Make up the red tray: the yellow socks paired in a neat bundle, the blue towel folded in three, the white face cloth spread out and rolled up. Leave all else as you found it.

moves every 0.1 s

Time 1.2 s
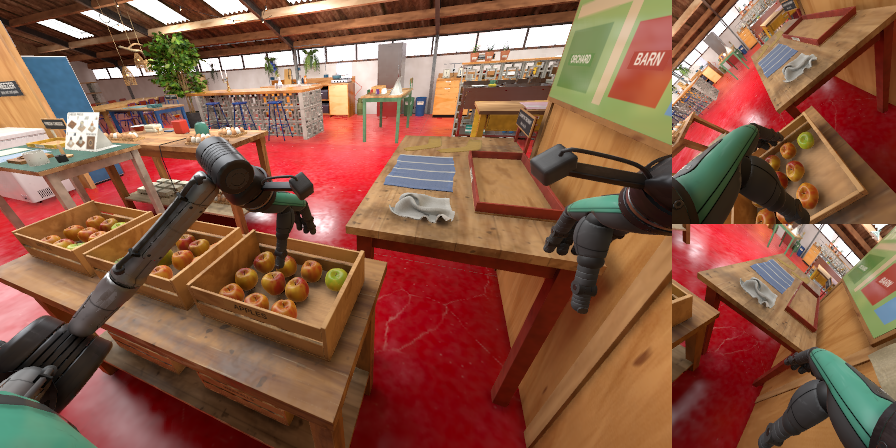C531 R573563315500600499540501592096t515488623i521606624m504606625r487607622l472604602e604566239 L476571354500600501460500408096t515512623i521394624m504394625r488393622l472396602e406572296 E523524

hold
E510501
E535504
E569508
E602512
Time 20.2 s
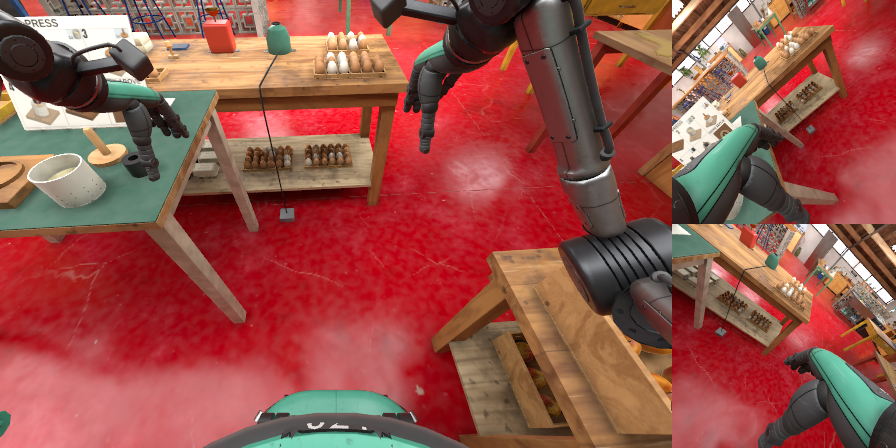C551 R533556346500600500501500600096t515488623i521606624m504606625r487607622l472604602e583565285 L428565344500600500499500400096t515512623i521394624m504394625r488393622l472396602e387565260 E500546

B535505492
B537505491
B538506491
B539506490
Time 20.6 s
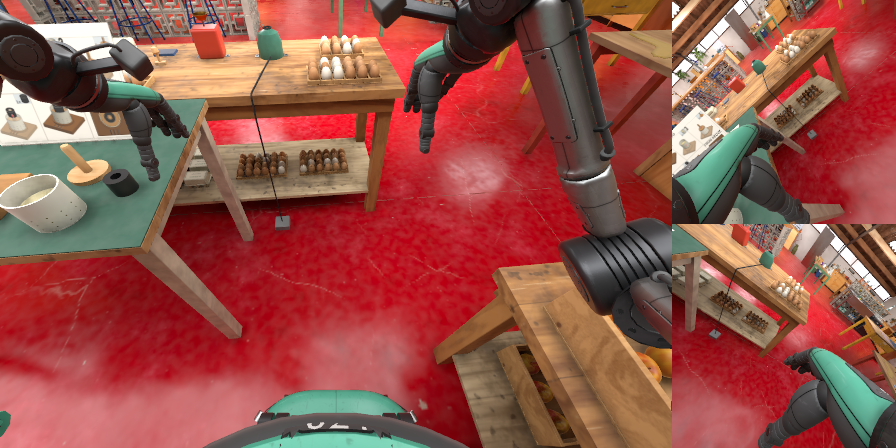C551 R533556346500600500501500600096t515488623i521606624m504606625r487607622l472604602e583565284 L428565344500600500499500400096t515512623i521394624m504394625r488393622l472396602e388565260 E500546

B540506491
B541506490
B542506490
B544506489
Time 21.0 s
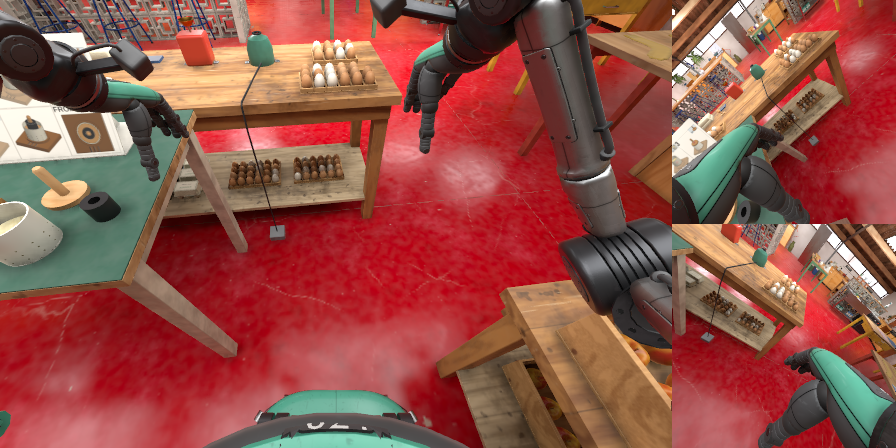C551 R533556346500600500501500600096t515488623i521606624m504606625r487607622l472604602e583565284 L428565344500600500499500400096t515512623i521394624m504394625r488393622l472396602e388565260 E500546

B545506490
B545506489
B545507489
B545507489
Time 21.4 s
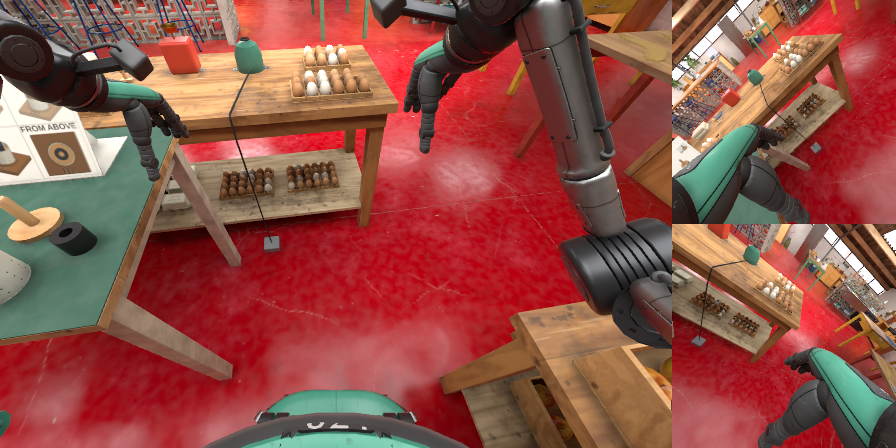C551 R533556346500600500501500600096t515488623i521606624m504606625r487607622l472604602e583565284 L428565344500600500499500400096t515512623i521394624m504394625r488393622l472396602e388565259 E500546

B546507490
B546506489
B546506489
B546506489
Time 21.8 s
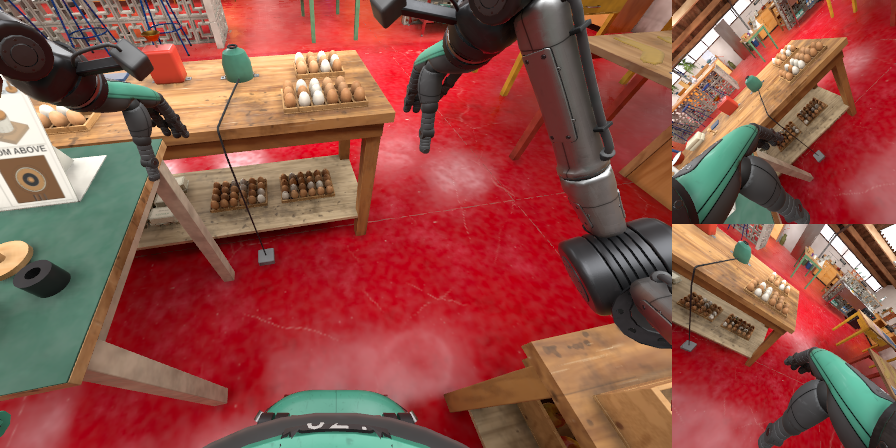C552 R533556346500600500501500600096t515488623i521606624m504606625r487607622l472604602e583565284 L428565344500600500499500400096t515512623i521394624m504394625r488393622l472396602e388565259 E500546

B546507489
B546507489
B545507489
B544506490
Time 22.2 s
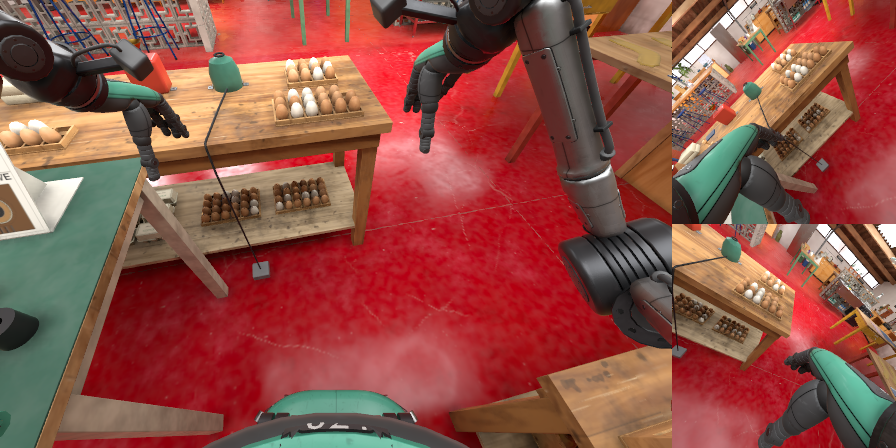C552 R533556346501600500501500600096t515488623i521606624m504606625r487607622l472604602e583565284 L428565344500600500499500400096t515512623i521394624m504394625r488393622l472396602e388565259 E500546

B544506490
B543506490
B542506489
B541506490
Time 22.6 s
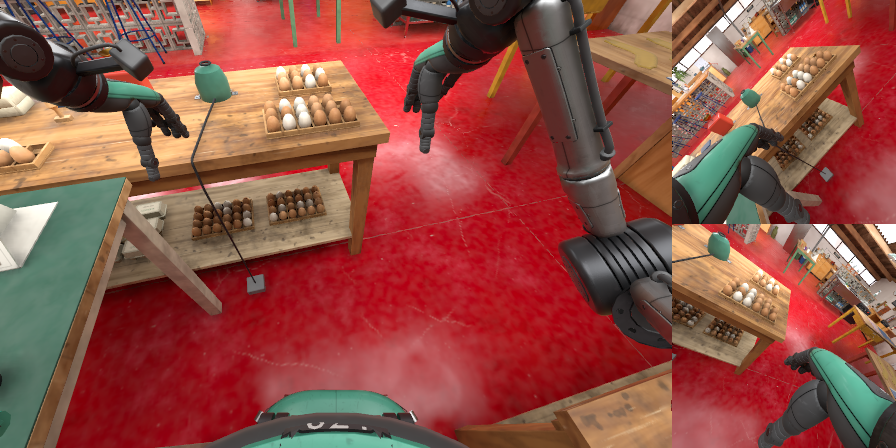C552 R533556346500600500501500600096t515488623i521606624m504606625r487607622l472604602e583565284 L428565344500600500499500400096t515512623i521394624m504394625r488393622l472396602e388565259 E500546

B540506491
B539506491
B537505491
B536505491
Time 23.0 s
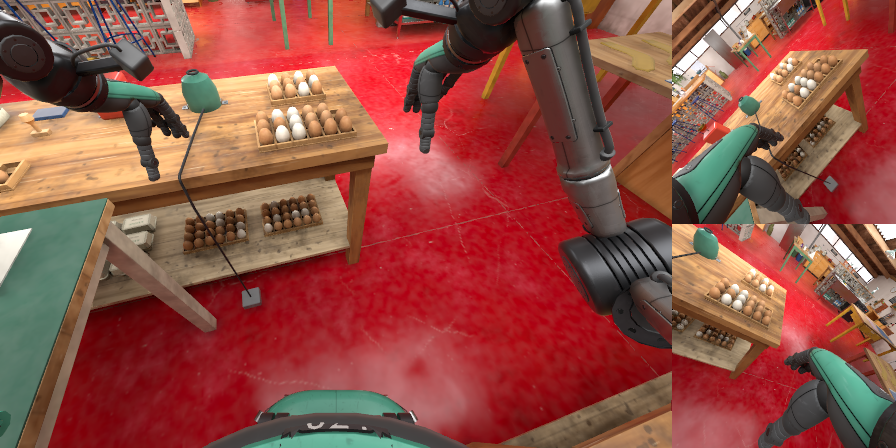C552 R533556346501600499501501600096t515488623i521606624m504606625r487607622l472604602e583565284 L428565344500600500499500400096t515512623i521394624m504394625r488393622l472396602e388565260 E500546

B534505492
B533505492
B531505493
B529505493
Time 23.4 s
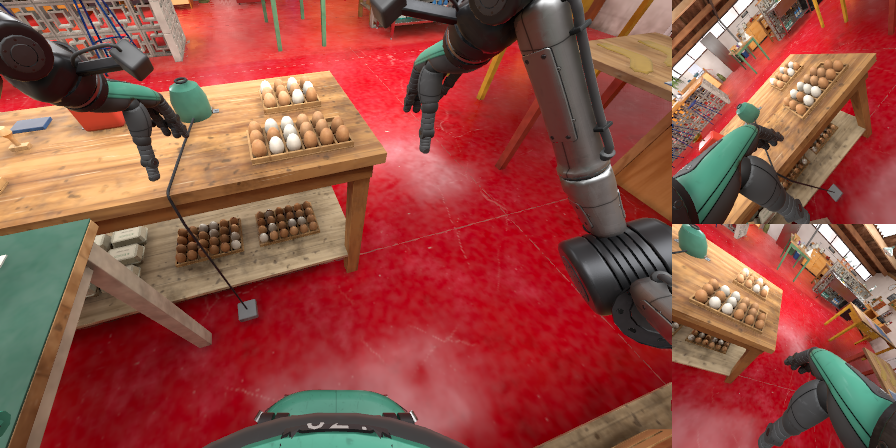C552 R533556346500600500501500600096t515488623i521606624m504606625r487607622l472604602e583565284 L428565344500600500499500400096t515512623i521394624m504394625r488393622l472396602e388565260 E500546

B527504493
B525503494
B523503495
B521503495
